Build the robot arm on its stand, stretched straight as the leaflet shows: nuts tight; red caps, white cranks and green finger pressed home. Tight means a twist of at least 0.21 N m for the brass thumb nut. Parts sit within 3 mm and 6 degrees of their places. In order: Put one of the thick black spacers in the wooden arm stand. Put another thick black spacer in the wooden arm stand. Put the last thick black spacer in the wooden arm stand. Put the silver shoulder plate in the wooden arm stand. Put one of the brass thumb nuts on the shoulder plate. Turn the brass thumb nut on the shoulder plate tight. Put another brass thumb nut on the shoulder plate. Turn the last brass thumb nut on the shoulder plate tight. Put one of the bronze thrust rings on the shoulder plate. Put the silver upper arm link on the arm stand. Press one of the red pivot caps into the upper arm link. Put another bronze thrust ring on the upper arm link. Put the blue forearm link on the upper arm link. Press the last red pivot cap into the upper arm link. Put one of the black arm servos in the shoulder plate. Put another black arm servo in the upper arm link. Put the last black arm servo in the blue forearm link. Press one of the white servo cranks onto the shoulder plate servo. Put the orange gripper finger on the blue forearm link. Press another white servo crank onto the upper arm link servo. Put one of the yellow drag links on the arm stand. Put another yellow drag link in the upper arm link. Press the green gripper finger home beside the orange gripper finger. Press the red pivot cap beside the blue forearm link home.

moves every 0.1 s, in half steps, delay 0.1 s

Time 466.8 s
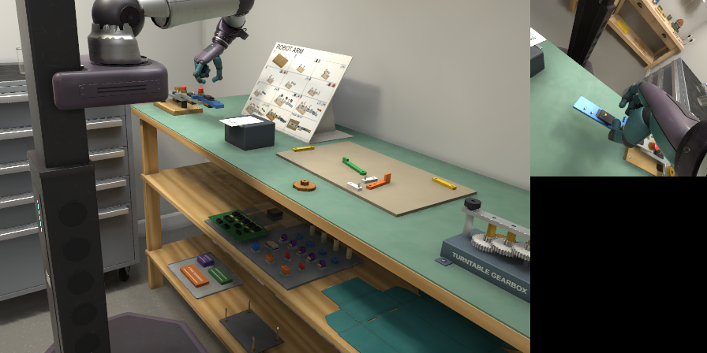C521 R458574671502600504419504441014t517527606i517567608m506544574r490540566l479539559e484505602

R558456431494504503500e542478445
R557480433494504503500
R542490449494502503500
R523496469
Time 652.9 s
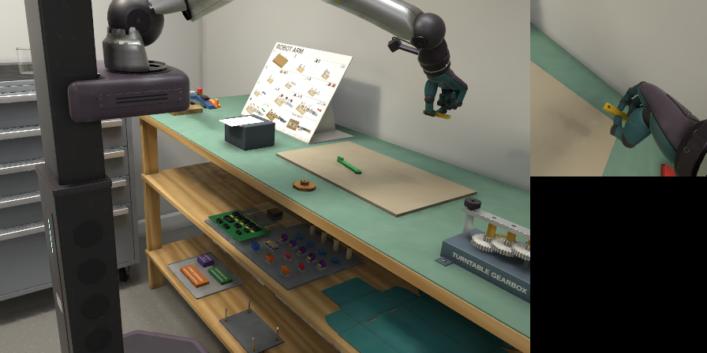C521 R608568544500600500577500564002t518534606i519558607m507545563r490542556l478542551e511483548

R415498562500450500500e473464523
R415498560500450502500e475470523
R415500562500450502500e475474525
R415498560500450502500e474474521
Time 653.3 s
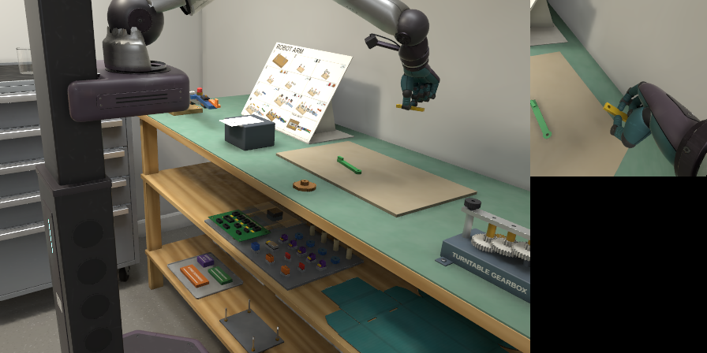C521 R595567554501600500556500583002t518534606i519558607m507545563r490542556l478542551e507476551

R415498560500450500500e474476521
R415498560500450500500e474476521
R415498560500452502500e475480523
R415498560500452502500e475480523
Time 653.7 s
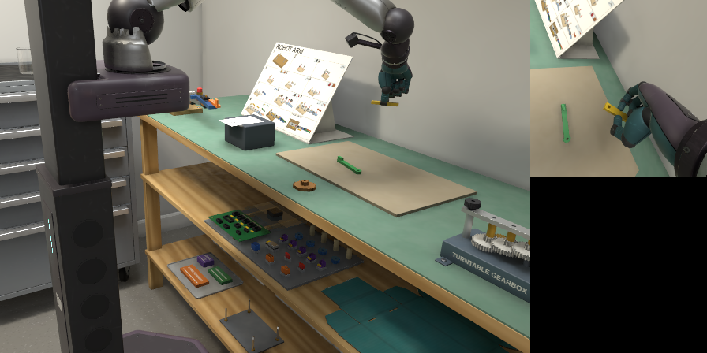C521 R581567564501600500531500595002t518534606i519558607m507545563r490542556l478542551e502471555

R415500560500452502500e475484523
R415498560500450502500e473484523
R416498560500450500500e473486525
R416498560500450500500e473486525
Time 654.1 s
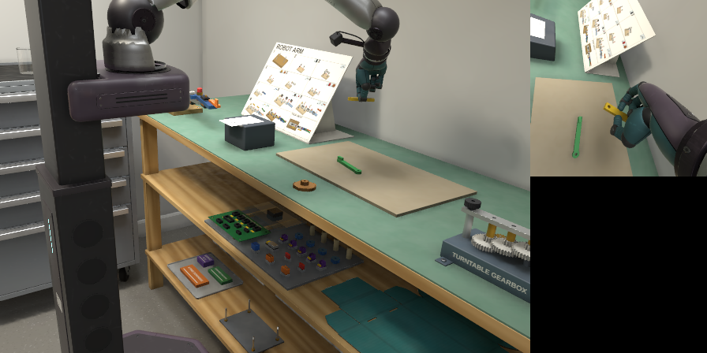C521 R568567574500600500504500600002t518534606i519558607m507545563r490542556l478542551e497468559

R416498558500450500500e473488527
R415498560500452502500e471490528
R414500558500452502500e471490528
R416500558500452502500e471492528
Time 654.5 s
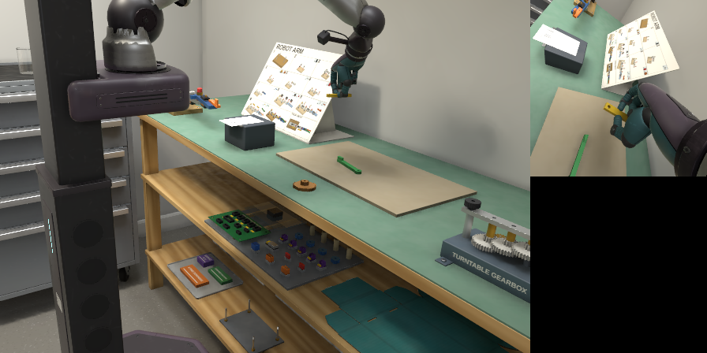C521 R554567584501600500476500597002t518534606i519558607m507545563r490542556l478542551e492465563

R425498551500456500500e473494525
R437498544500464500500e477496523
R457498527500476500500
hold
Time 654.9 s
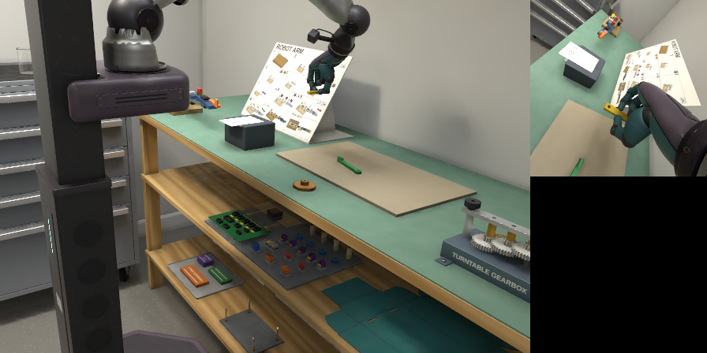C521 R542567593500600500453501588002t518534606i519558607m507545563r490542556l478542551e487463567

hold
hold
hold
hold
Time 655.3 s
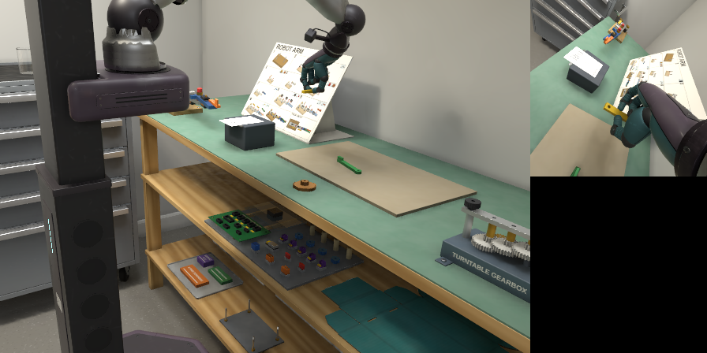C521 R539567595500600500448500585002t518534606i519558607m507545563r490542556l478542551e486463568

hold
R502500498
hold
hold
R500498496
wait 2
B500503500
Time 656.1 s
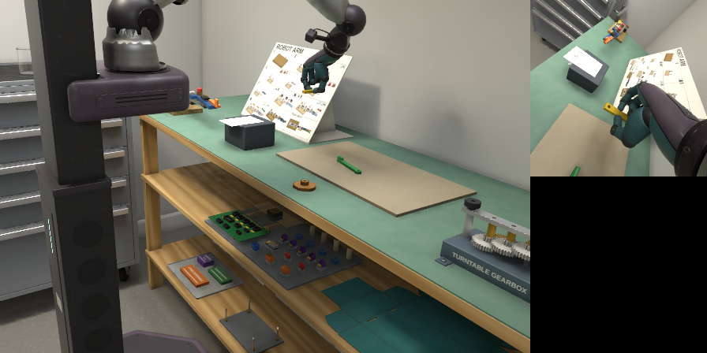C521 R540567595500600500448500585002t518534606i519558607m507545563r490542556l478542551e487463568

B500513500
B500527500
B500542500
B501552501
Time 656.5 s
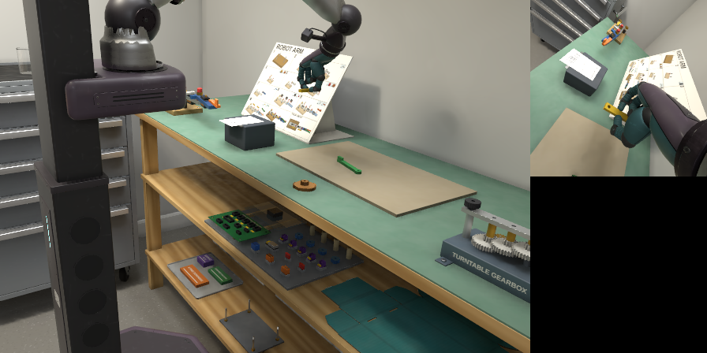C521 R536567601500600500448500585002t518534606i519558607m507545563r490542556l478542551e484463572

B501556501
B500553500
B500545500
Rt501504499i501494497r500501499 B500532500
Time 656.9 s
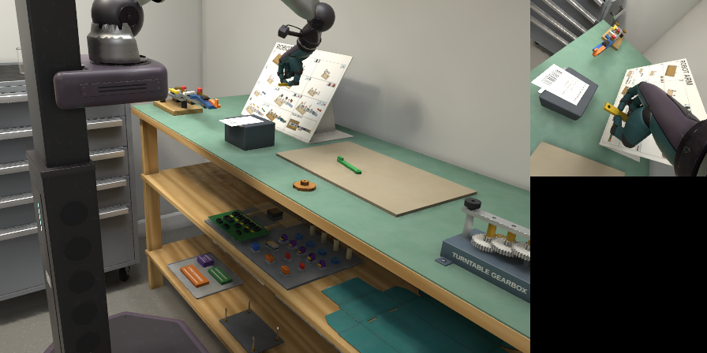C521 R522567622500600500448501585002t518534606i519558607m507545563r490542556l478542551e471463592

B500517500
hold
hold
hold
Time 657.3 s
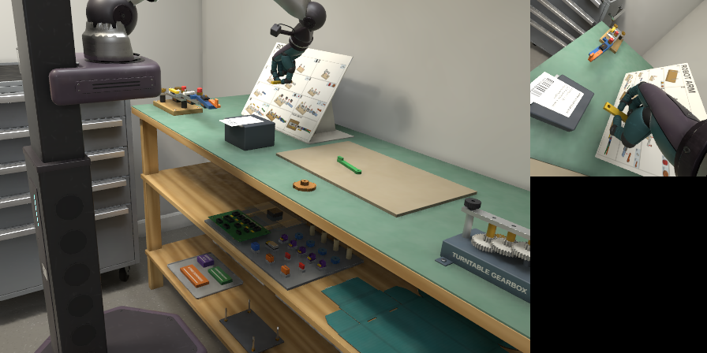C521 R519567626500600500448500585002t518534606i519558607m507545563r490543556l478542551e466463599

hold
hold
hold
hold
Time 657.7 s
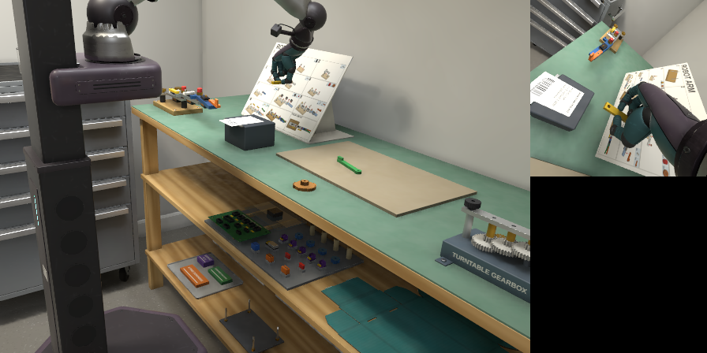C521 R518567626500600500448500585002t518534606i519558607m507545563r490543556l478542551e466463599

R496498498500498500500
R481498510500490500500
R463498525500480500500
R444498539500468500500
R431498548500460502500
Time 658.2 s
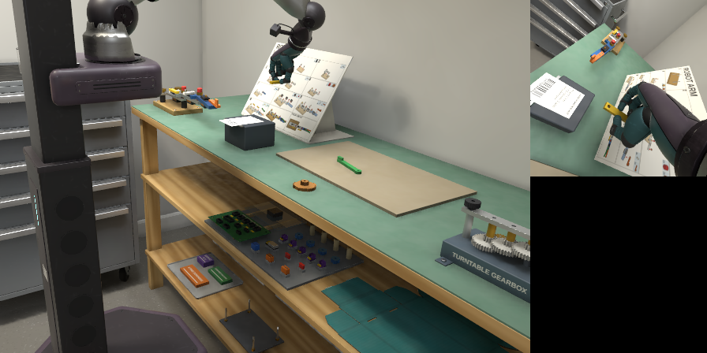C521 R516567628500600500444500583002t518534606i519558607m507545563r490543556l478542551e465463600

R424498553500454502500e469502530
R420498556500452502500e468504534
R418500556500452502500e466504534
R418500556502452500500e468504532
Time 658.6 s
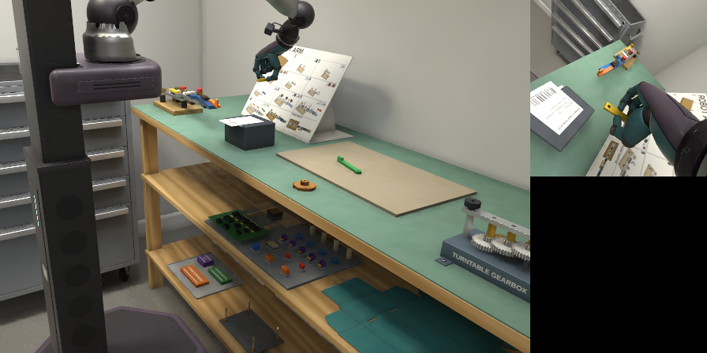C521 R505567636500600500426500567002t518534606i519558607m507545563r490543556l478542551e460463604

R420500556502452502500e467504530
R420498558502452502500e465506530
R420498558500452502500
R418498556500452502500
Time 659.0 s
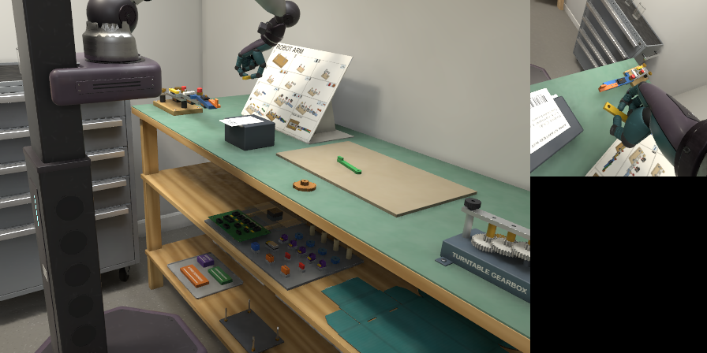C521 R492567646499600500411499545002t518534606i519558607m507545563r490543556l478542551e454463609

R418498556500452500500
R420498554502454500500
R420498556502452500500e462516535
R420498556502452502500e462520535
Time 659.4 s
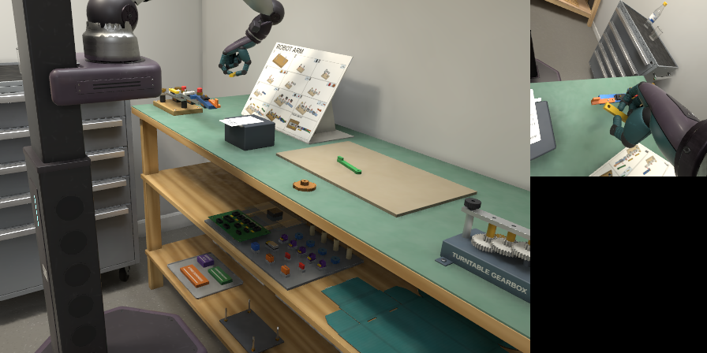C521 R478567656499600500402499519002t518534606i519558607m507545563r490543556l478542551e449464613

R418498556502452502500e460524537
R418500556500454502500
R420498556500454500500
R420498556502452500500
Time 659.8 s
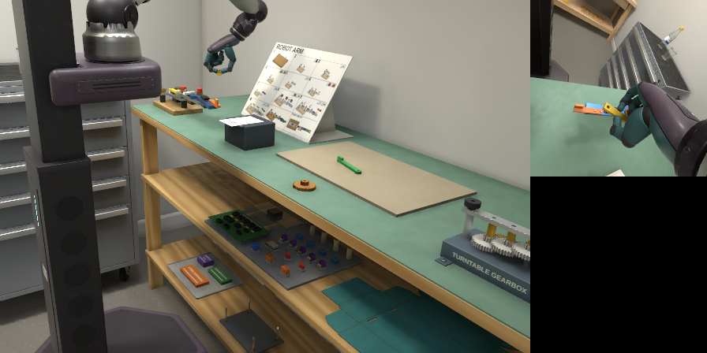C521 R465567665498600501400498492003t518533607i519557607m507545563r490543556l478542551e442467619

R420498556502452500500
R420500556502452502500
R418506556502452502500e458546539
R420518554502454502500
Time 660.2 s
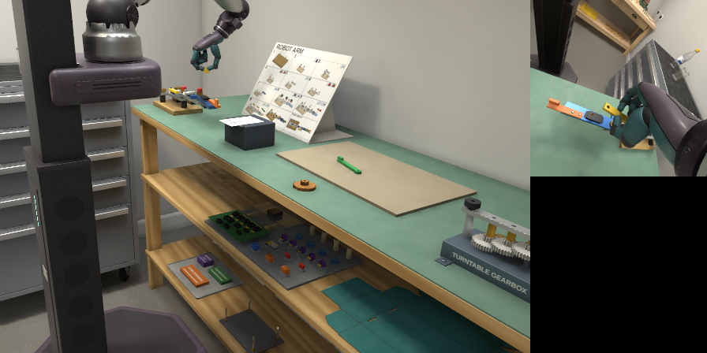C521 R453567675498600501406498466003t518533607i519557607m507545563r490543556l478542551e437472624

R429546547502460500500
R444574537502468500500
R466586522502480500500
R483582508
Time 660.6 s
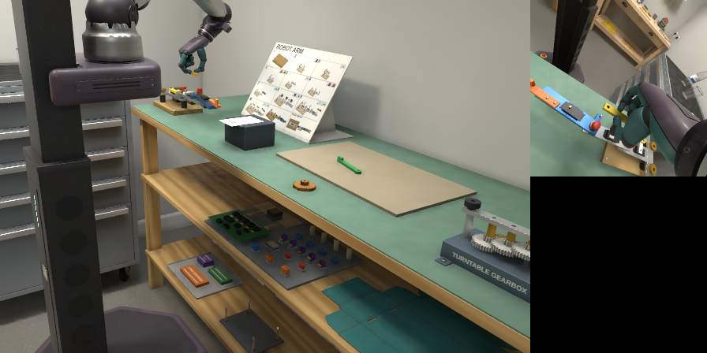C521 R441573684497600501417498445003t518533607i519557607m507545563r490543556l478542551e431482631

R492554501
R498528498
hold
hold
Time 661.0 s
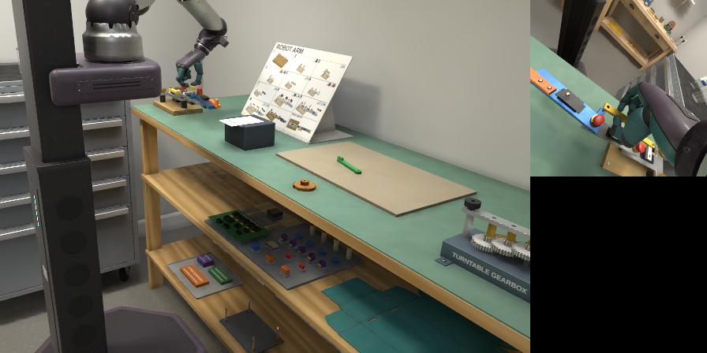C521 R439584685497600501419498441003t518533607i519557607m507545563r490543556l478542551e431489634

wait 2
R500498496
R500498496500498502500t500505497i501495498
R495500495505494509500
R493504495510490519500
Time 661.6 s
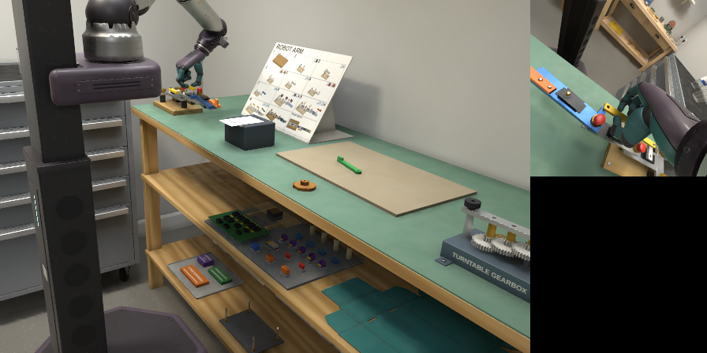C521 R439584685497600501419498441003t518533607i519557607m507545563r490543556l478542551e431489634

R493504495
R496502496505496511500
R498498496
hold
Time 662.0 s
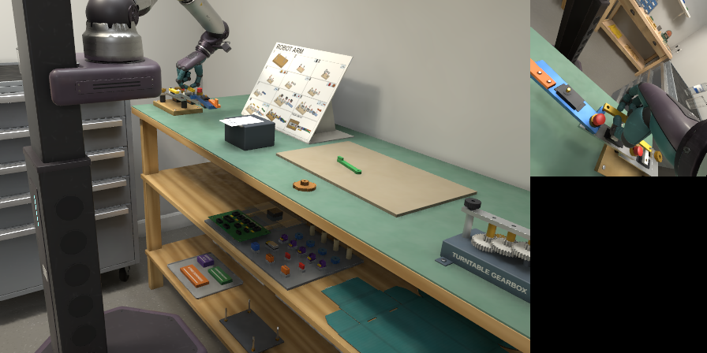C521 R438585685489599505422495438002t518534606i519557608m507545563r490543556l478542551e434490633

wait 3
R500498496
hold
hold
R500498496498502504500
R500498498495504507500
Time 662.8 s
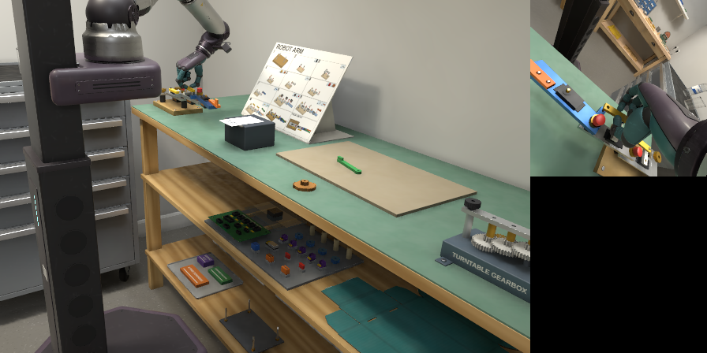C521 R438585685488599505422494438002t518534606i519557608m507545563r490543556l478542551e434489633

hold
hold
hold
hold
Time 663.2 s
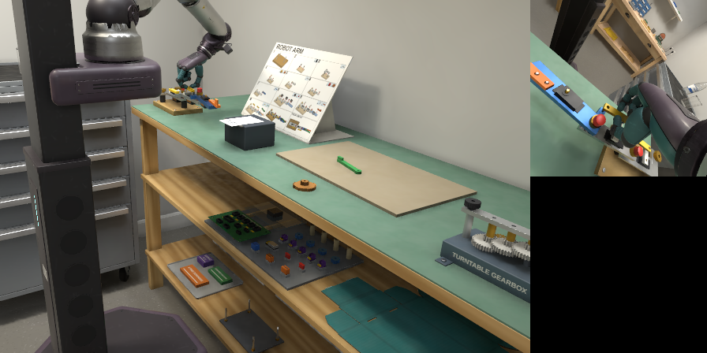C521 R437585685485599503421490439002t518534606i519557608m507545563r490543556l478542551e435491633

hold
R500498498500502502500
hold
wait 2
R498500498
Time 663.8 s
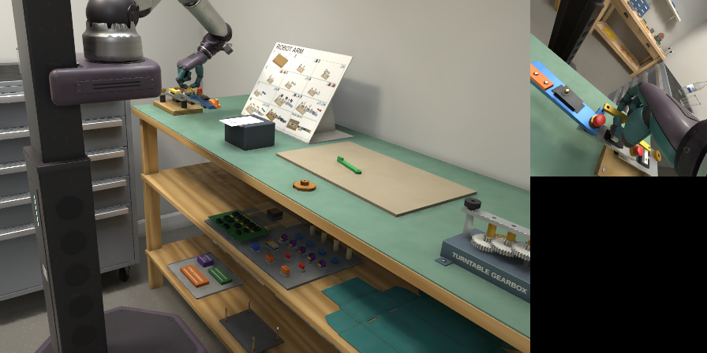C521 R437585685484599503421489440002t518534606i519557608m507545563r490543556l478542551e436492633

R498502498498500500500
R498506498
R500506498
R500506496
R500504496
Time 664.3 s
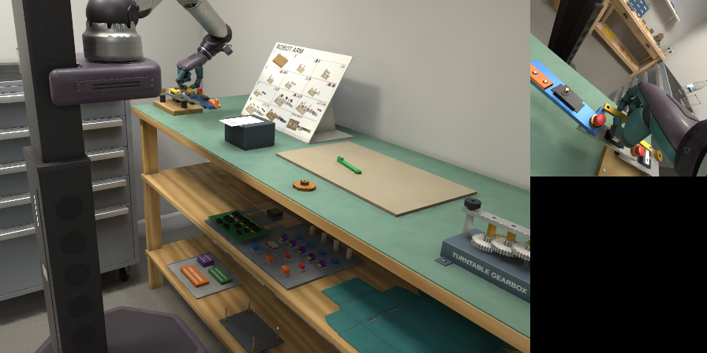C521 R437586685484599502421489440002t518534606i519557608m507545563r490543556l478542551e436493634

hold
hold
R500500498
hold
